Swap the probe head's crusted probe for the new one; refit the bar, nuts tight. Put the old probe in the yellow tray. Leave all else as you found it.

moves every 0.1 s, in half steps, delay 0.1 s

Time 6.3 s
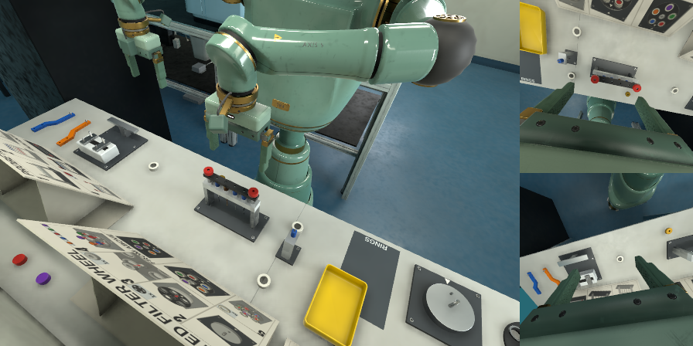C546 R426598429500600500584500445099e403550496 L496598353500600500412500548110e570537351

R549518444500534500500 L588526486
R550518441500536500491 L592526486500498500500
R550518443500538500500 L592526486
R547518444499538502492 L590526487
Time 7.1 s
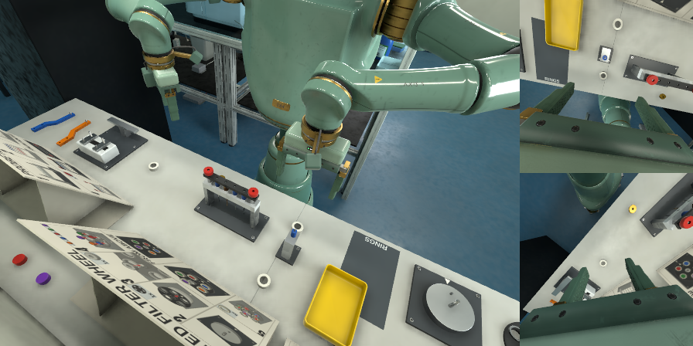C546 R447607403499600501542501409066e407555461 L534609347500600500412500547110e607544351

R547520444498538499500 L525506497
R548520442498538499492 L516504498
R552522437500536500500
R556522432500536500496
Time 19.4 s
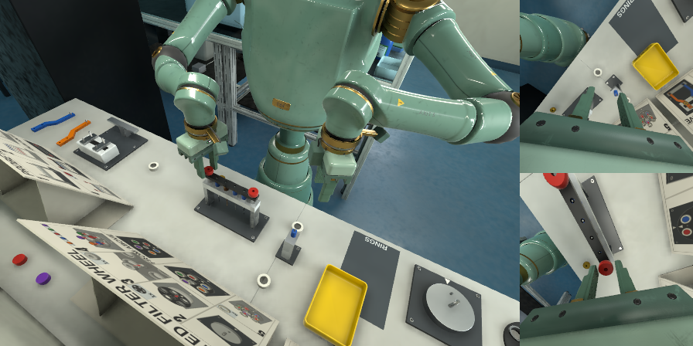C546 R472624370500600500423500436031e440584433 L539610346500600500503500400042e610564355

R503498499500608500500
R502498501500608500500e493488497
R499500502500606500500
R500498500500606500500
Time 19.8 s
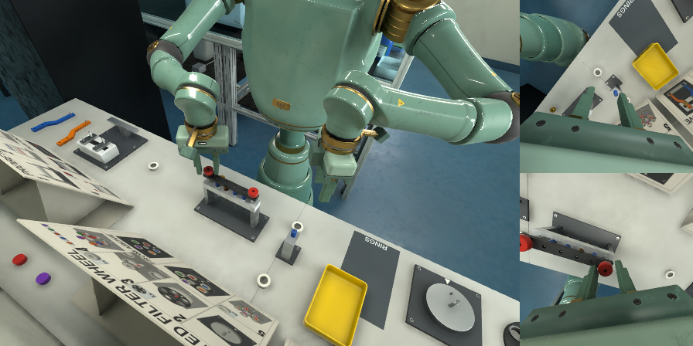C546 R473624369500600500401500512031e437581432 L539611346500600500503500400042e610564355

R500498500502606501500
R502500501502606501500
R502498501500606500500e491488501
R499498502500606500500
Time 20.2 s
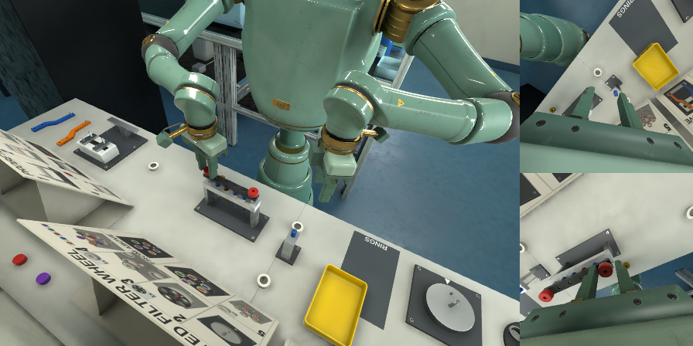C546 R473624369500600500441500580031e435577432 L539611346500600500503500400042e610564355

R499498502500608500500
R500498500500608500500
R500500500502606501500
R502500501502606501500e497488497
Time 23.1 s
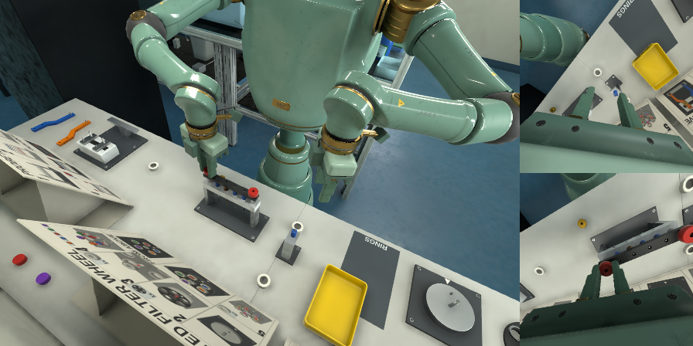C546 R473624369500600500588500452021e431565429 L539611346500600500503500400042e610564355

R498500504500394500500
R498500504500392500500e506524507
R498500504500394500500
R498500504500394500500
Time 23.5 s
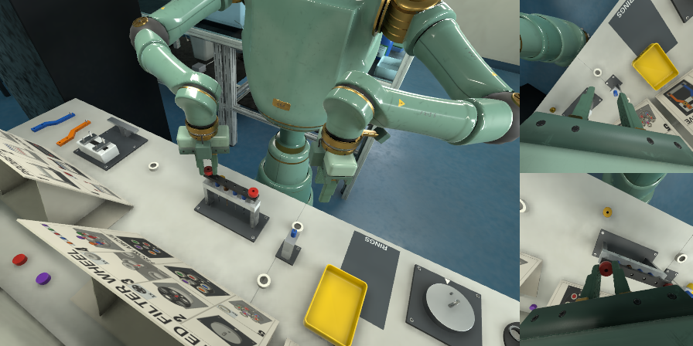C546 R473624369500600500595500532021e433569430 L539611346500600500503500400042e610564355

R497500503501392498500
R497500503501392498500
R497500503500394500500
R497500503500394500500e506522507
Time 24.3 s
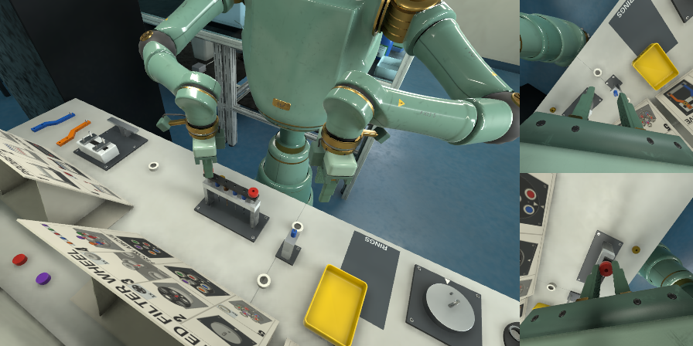C546 R473624369500600500462500593021e435576431 L539611346500600500503500400042e610564355

R495500502500394500500e508520506
R497500503500394500500
R497500503500392500500
R497500503501392498500
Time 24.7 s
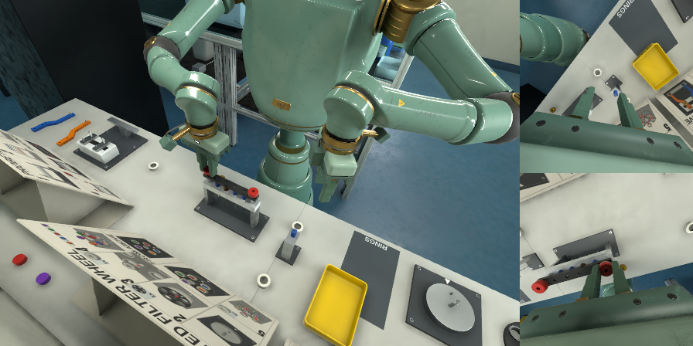C546 R473624369500600500407500536021e437580432 L539611346500600500503500400042e610564355

R497500501501392498500
R497500501499394497500e513520505
R497500501499394497500
R497500503500394500500
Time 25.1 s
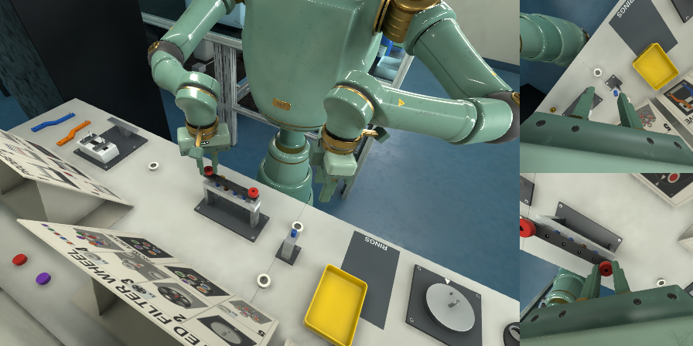C546 R473624369500600500410500456021e440583433 L539611346500600500503500400042e610564355

R497500503500408500514
R499500502500484500510e504506502
R499500502500566500500
R500498500500600500500
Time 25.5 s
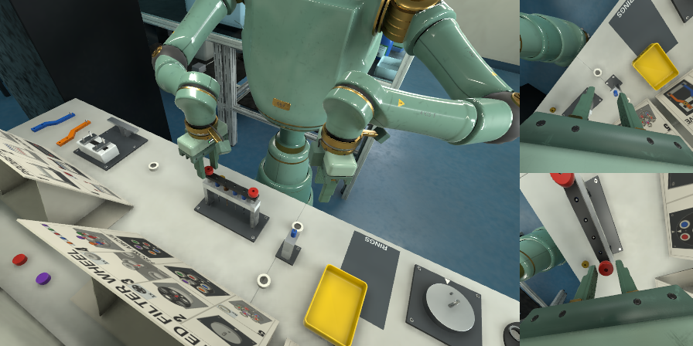C546 R473624369500600500430500429031e440584433 L539611346500600500503500400042e610564355

R500498500500606500500
R502498501500608500500e490488498
R501498503500608500500
R499498502502606501500
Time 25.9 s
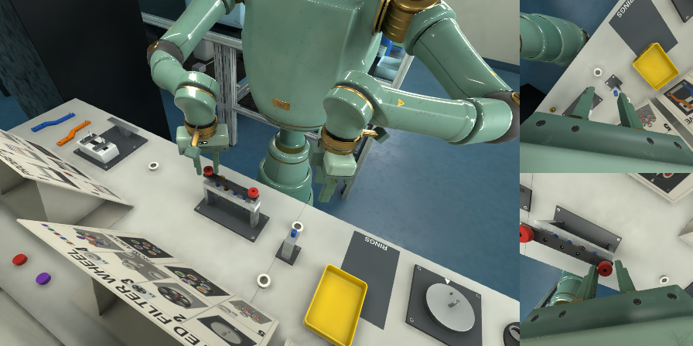C546 R473624369500600500400500502031e437581432 L539611346500600500503500400042e610564355

R500498500500606500500
R502500501500608500500
R502500501500606500500e494488498
R500498500500606500500
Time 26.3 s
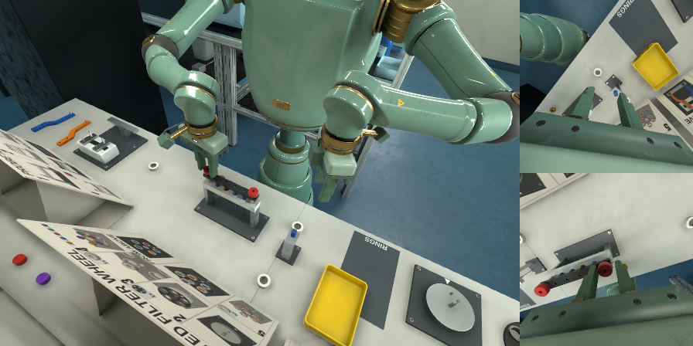C546 R473624369500600500433500574031e435577432 L539611346500600500503500400042e610564355

R500498500502606501500
R500498500502606501500
R500498500500608500500
R499500502500606500500e494490500
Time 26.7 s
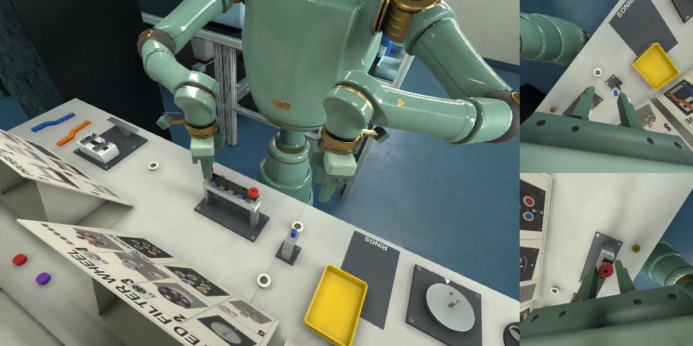C546 R473624369500600500508500600031e434573431 L539611346500600500503500400042e610564355

R499500502500608500500
R502498501500608500500
R502498501500606500500
R500498500500606500500
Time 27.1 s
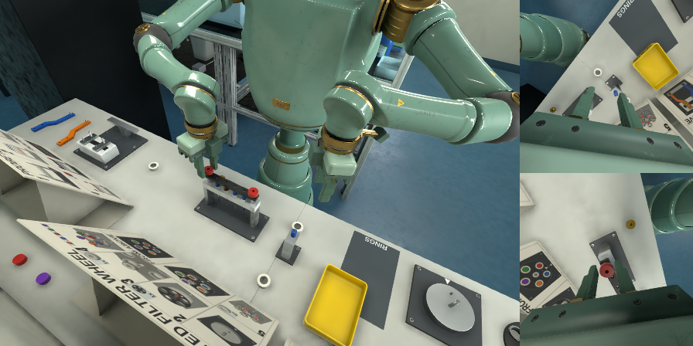C546 R473624369500600499579501562031e432570430 L539611346500600500503500400042e610564355

R499500502503606499500
R499498502503608499500
R500498500500608500500e497488497
R502498501500608500500
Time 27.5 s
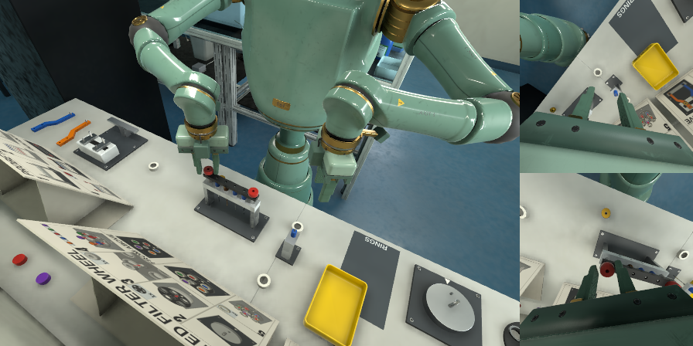C546 R473624369500600500599500485031e431566429 L539611346500600500503500400042e610564355

R501500503500606500500
R500498500500606500500
R500498500502606501500
R500498500502606501500
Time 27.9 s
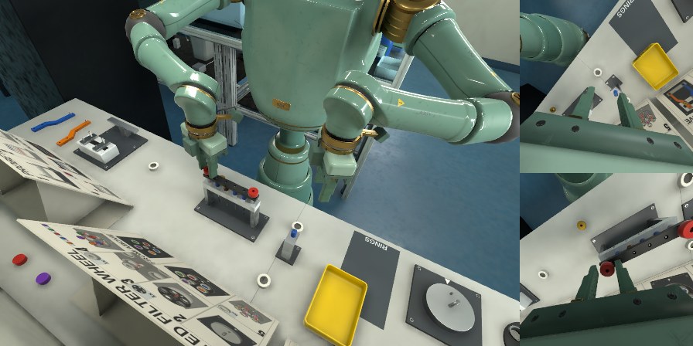C546 R473624369500600500557500418031e431561428 L539610346500600500503500400042e610564355

R502500501500598500500
R501500503500560500500
R499498502500522500500
hold
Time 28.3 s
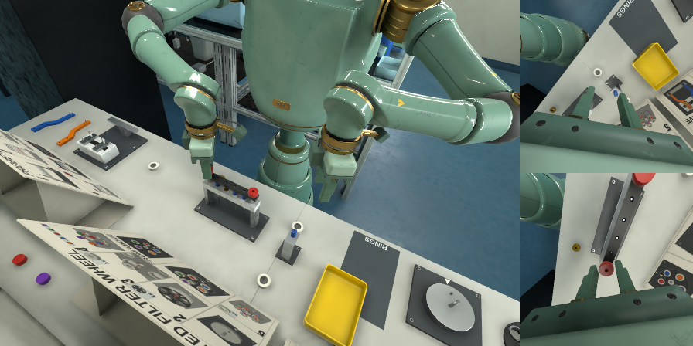C546 R473624369500600501502501400031e431558427 L539611346500600500503500400042e610564355

hold
R500500500498454499469
R500498500498408499500e502524505
R499498502500394500500
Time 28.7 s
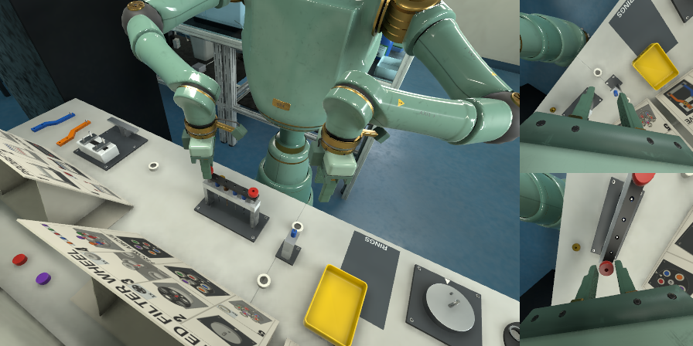C546 R473624369500600500525500403021e431561428 L539611346500600500503500400042e610564355

R501498503500394500500
R501498503500394500500
R498498504500392500500
R498498504498392499500
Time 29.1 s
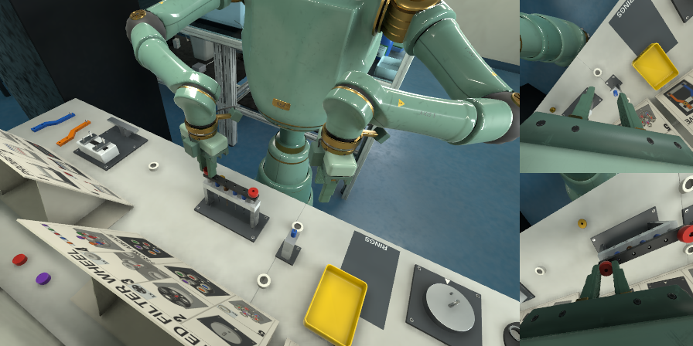C546 R473624369500600500588500452021e432565429 L539611346500600500503500400042e610564355

R498498504498392499500
R498498504500394500500e504522506
R498498504500394500500
R498498504500394500500
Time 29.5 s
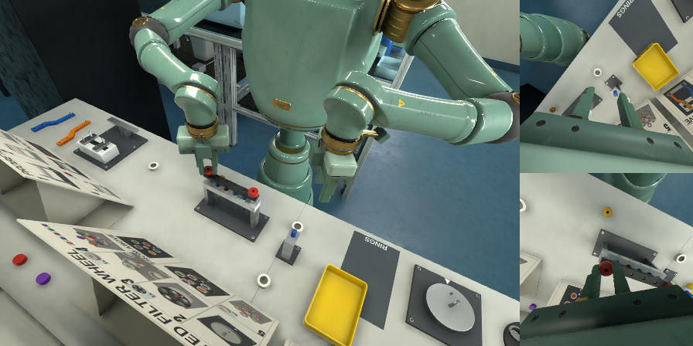C546 R473624369500600500595500531021e432569430 L539611346500600500503500400042e610564355

R496498505500392500500
R496498505500392500500
R496498505500394500500
R497498503500392500500e509522504
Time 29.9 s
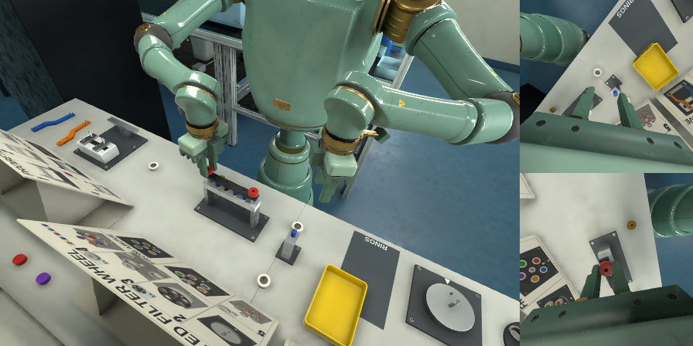C546 R473624369500600500542500591021e433572430 L539611346500600500503500400042e610564355

R497498503500394500500
R497498503500394500500
R495498502500392500500
R495498502500392500500
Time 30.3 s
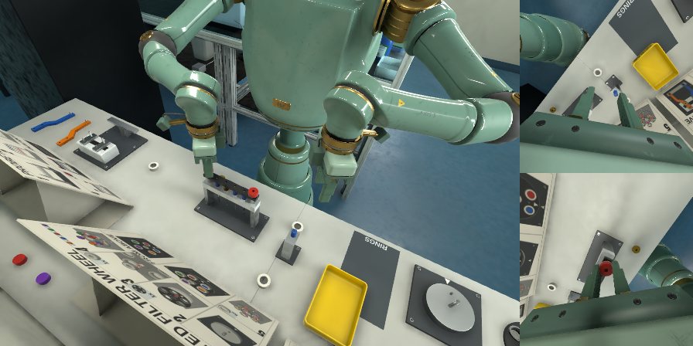C546 R473624369500600500462500593021e435576431 L539611346500600500503500400042e610564355

R495498502500394500500
R495498502500394500500e508520506
R495498502501392498500
R497498501499392497500
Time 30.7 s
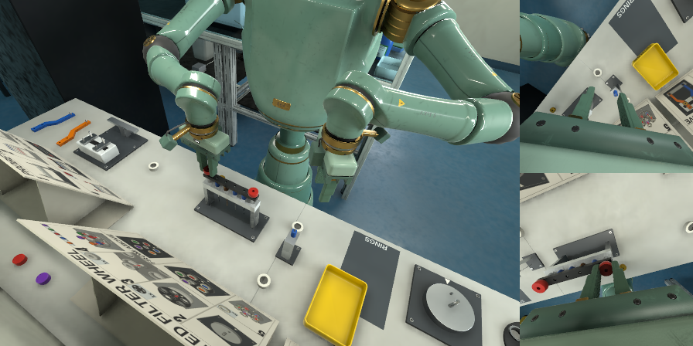C546 R473624369500600500407500536021e437580432 L539611346500600500503500400042e610564355

R497498501498394499500
R497498501498394499500
R497498501498394499500e513520505
R497498501501392498500
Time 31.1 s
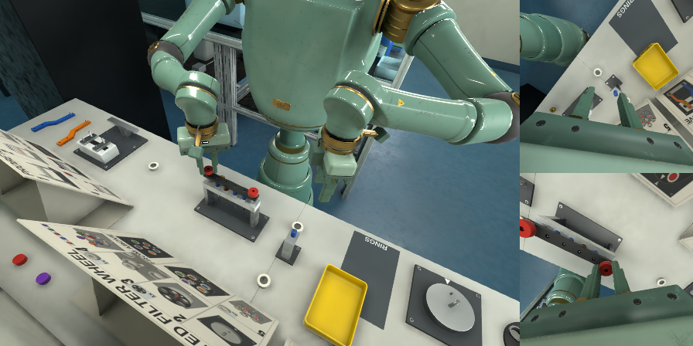C546 R473623369500600500410500456021e440583432 L539611346500600500503500400042e610564355

R497498501501408498514
R499498502500484500510
R501500503500564500500
R500500500500600500500e489490500
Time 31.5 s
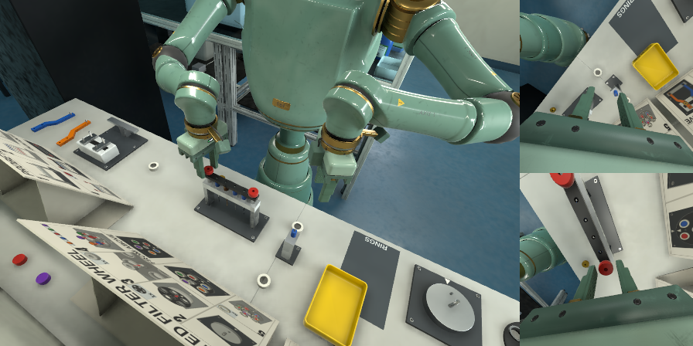C546 R473623369499600500430500429031e440583432 L539611346500600500503500400042e610564355

R500498500500608500500
R502498501500608500500
R502498501500606500500
R499498502500606500500
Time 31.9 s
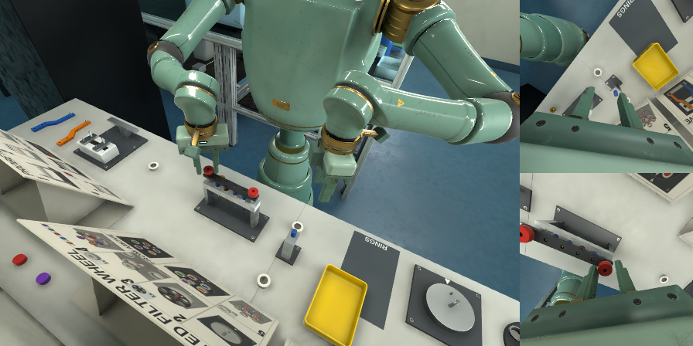C546 R473623369500600500400500502031e437580432 L539611346500600500503500400042e610564355

R499500502500608500500e492488499
R502498501500608500500
R502498501502606501500
R500500500502604501500
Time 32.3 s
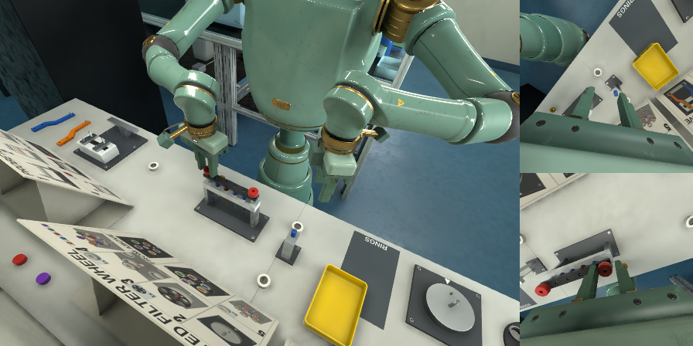C546 R473623369500600500434500575031e435577431 L539611346500600500503500400042e610564355

R500500500500606500500e494488498
R499498502500606500500
R499498502500608500500
R502498501500606500500
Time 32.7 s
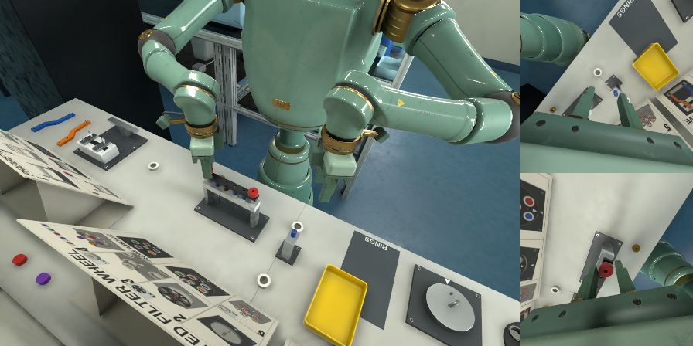C546 R473623369500600500509500600031e433573431 L539611346500600500503500400042e610564355

R502498501502606501500
R500498500502606501500
R500498500500608500500e497488497
R500500500500606500500
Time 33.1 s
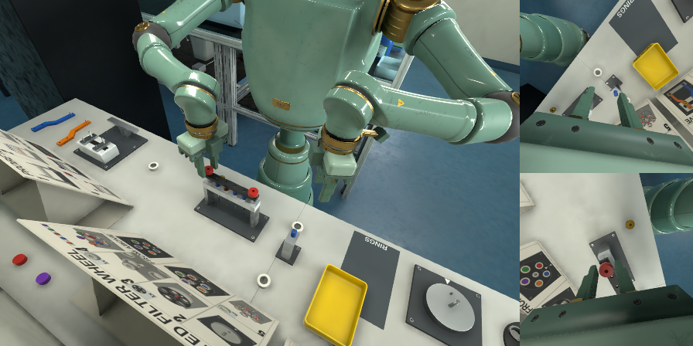C546 R473623369500600500579500562031e432569430 L539611346500600500503500400042e610564355

R499500502500606500500
R499498502500606500500
R500498500500606500500
R500498500500606500500
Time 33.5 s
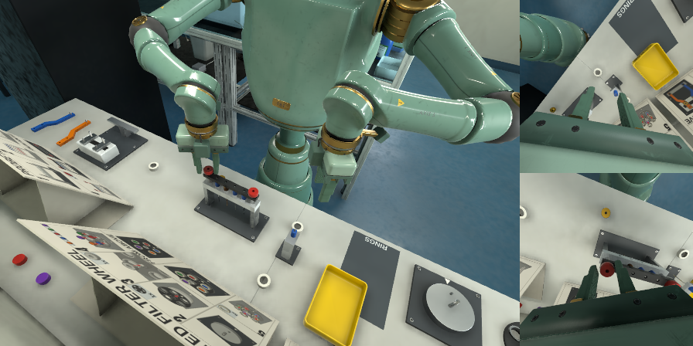C546 R473623369499600499599500485031e431565429 L539611346500600500503500400042e610564355

R502498501500606500500
R501498503501608498500
R500498500501606498500e496486498
R500500500502606501500
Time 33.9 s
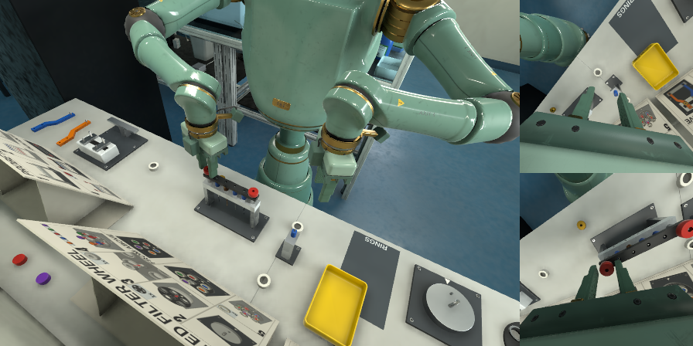C546 R473623369500600500556500417031e431561428 L539611346500600500503500400042e610564355

R502500501502598501500
R502498501500562500500
hold
hold
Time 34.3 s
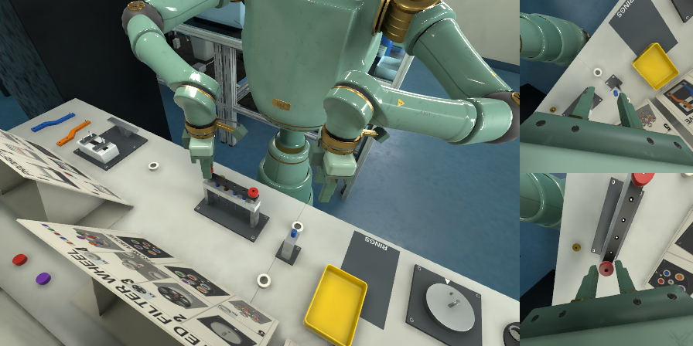C546 R473623369500600500502500400031e431558427 L539611346500600500503500400042e610564355

R499500502
hold
hold
R500498500500454500469
R500498500498408499500
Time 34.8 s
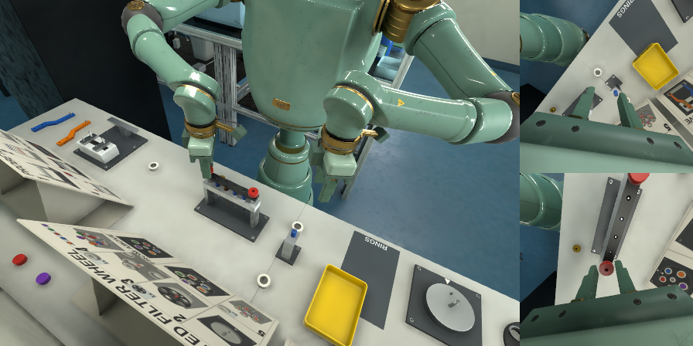C546 R473623369500600500507500400031e431559428 L539611346500600500503500400042e610564355

R499500502498392499500
R499500502500390500500e501524507
R499500502500390500500
R498500504498390499500
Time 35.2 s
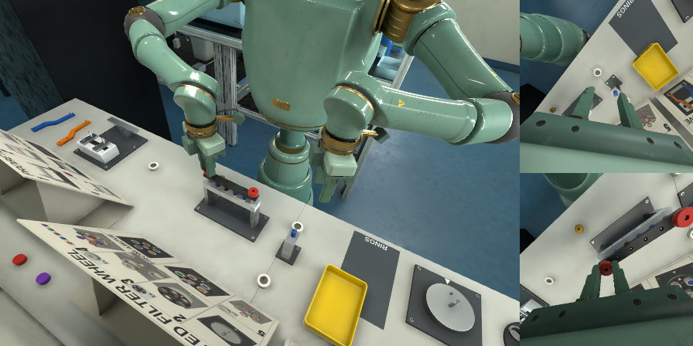C546 R473623369500600500578500437021e431564429 L539611346500600500503500400042e610564355

R498500504498390499500
R498500504500390500500
R498500504500392500500
R498500504500392500500e506524507
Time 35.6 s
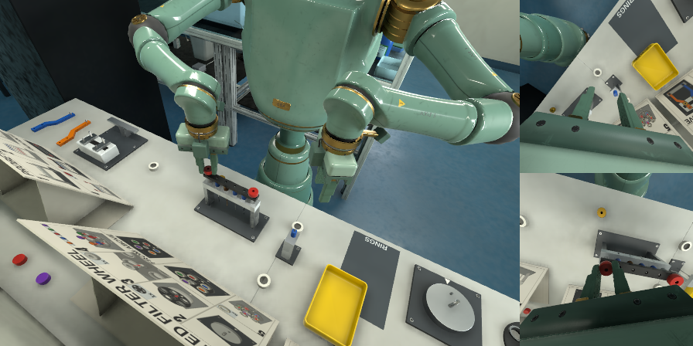C546 R473623369500600500599500516021e432567429 L539611346500600500503500400042e610564355

R498500504500392500500
R497500503500392500500
R497500503500390500500
R497500503500390500500
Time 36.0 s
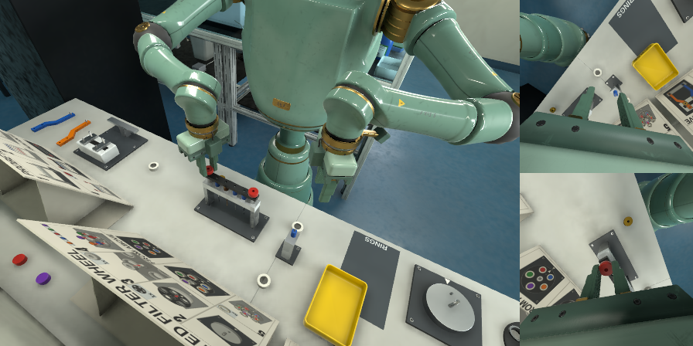C546 R473623369500600500555500584021e433572430 L539611346500600500503500400042e610564355

R497500503500390500500e506522507
R497500503501390498500
R497500503501390498500
R495500502498392499500
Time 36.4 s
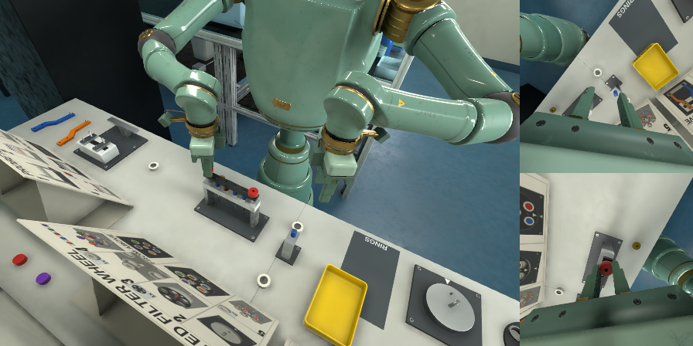C546 R473623369500600500474500597021e435576431 L539611346500600500503500400042e610564355

R495500502498390499500
R495500502500392500500e511520505
R497500503500390500500
R497500501500390500500
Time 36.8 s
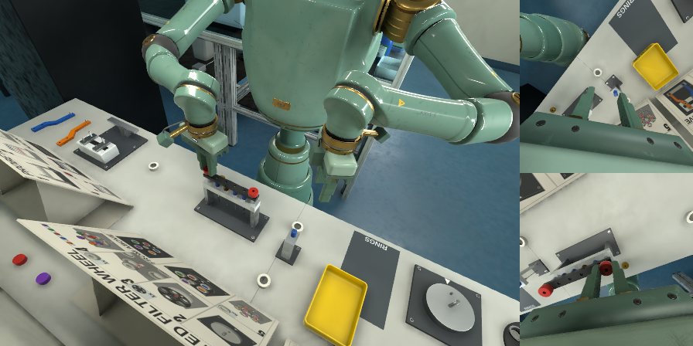C546 R473623369501600500411500546021e437579432 L539611346500600500503500400042e610564355

R497500501498392499500
R497498501498398499500
R497494501499438502500
R497488501499478502500
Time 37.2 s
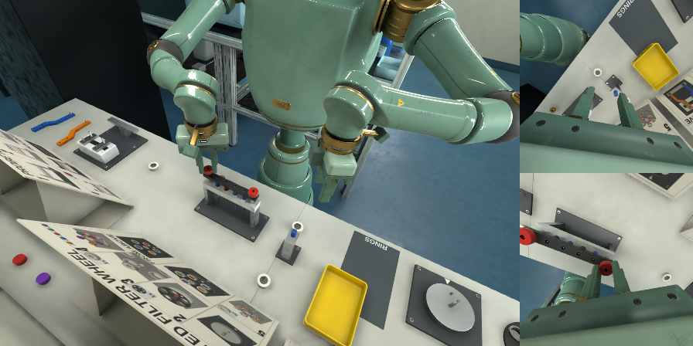C546 R473623369500600500404500471021e438581432 L539611346500600500503500400042e610564355

R497486501500496500500e501498498
R499488502
R501492503
hold
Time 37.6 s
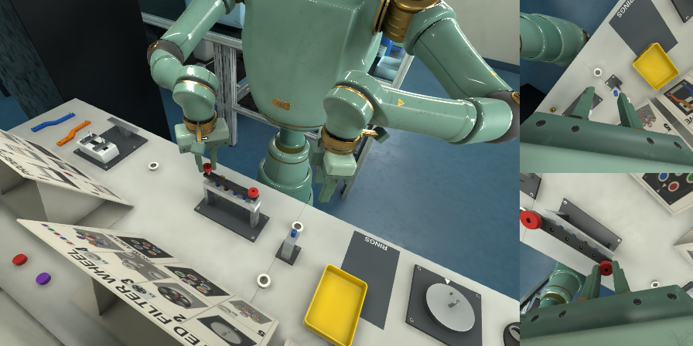C546 R473620369500600500406500467021e438581432 L539610346500600500503500400042e610564355

hold
hold
R499488502500504500500
R496478505500510500500
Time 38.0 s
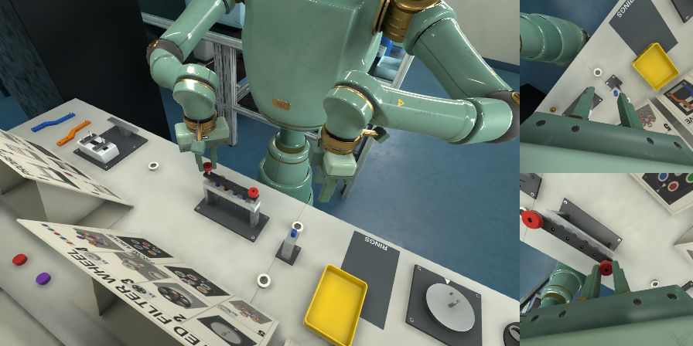C546 R473619370500600500405500468021e438580432 L539611346500600500503500400042e610564355

R490484513500520500500
R487496521500530500500
R484500524500536500500
R484500524500536500500
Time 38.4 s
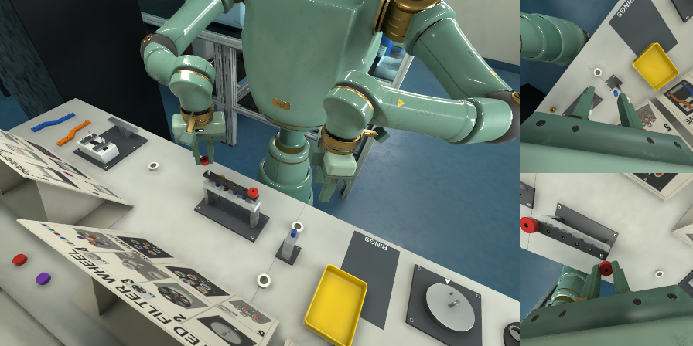C546 R470618373500600500401500489021e433578434 L539611346500600500503500400042e610564355

R484500524502536501500
R484500524502538501500
R484502524500538500500
R482502523500536500500
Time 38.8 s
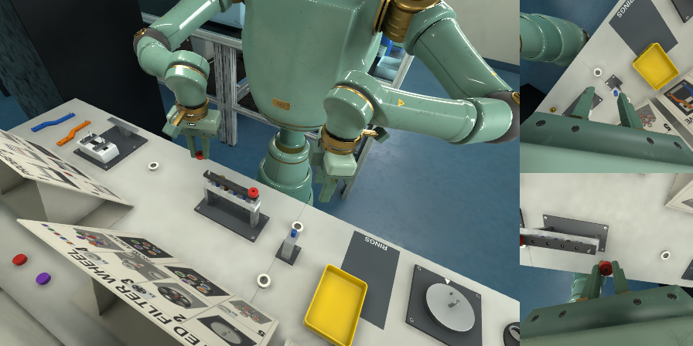C546 R466618378500600500402500518021e428576439 L539611346500600500503500400042e610564355

R482500523501536498500
R484500524501536498500
R484502524502536501500e483498521
R484502524502538501500
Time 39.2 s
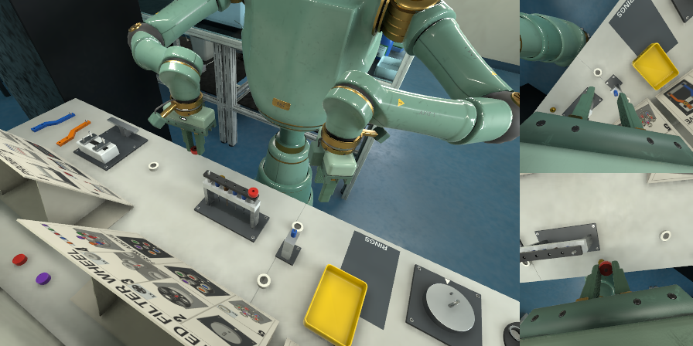C546 R463618383500600500410500544021e423575444 L539611346500600500503500400042e610564355

R484504524500538500500
R485508522500536500500
R485518520502536501500
R489530517502536501500 L497500501500500500504
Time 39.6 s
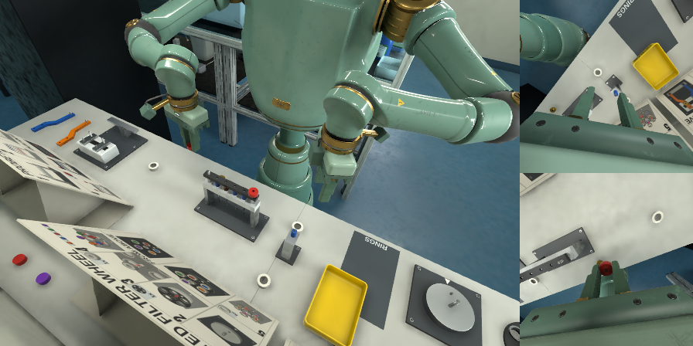C546 R459621388500600500427500568021e420575449 L539611346500600500503500400042e610564355

R490544513500538500500 L486502503500502500500
R491554511499538502500 L469504507500506500500
R492560510499536502500 L445508512500510500500
R494564510500536500500 L424512516500512500503
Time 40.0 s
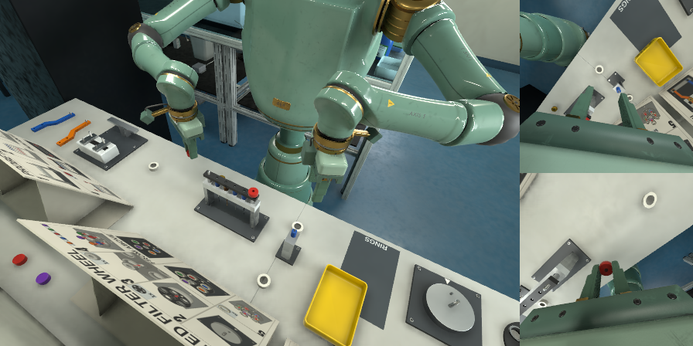C546 R457632391500600501449500586021e420580453 L532612347500600500499500400046e603566354

R494566508500536500500e512540522 L414516519500512500500
R494566508497536501500 L410516519498512499497
R496568509497532501500 L414518519497512501500
R497570507500524500500 L423520518499510502496
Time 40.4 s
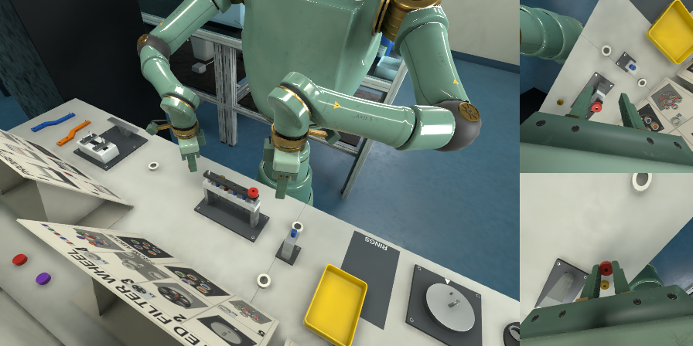C546 R456647392500600500474500596021e423588457 L513616351501600500490500401046e584569353

R498558504500514500500 L443518513499508502500
R501540503 L460512507
R502526501 L476508505
R500516500 L488506504
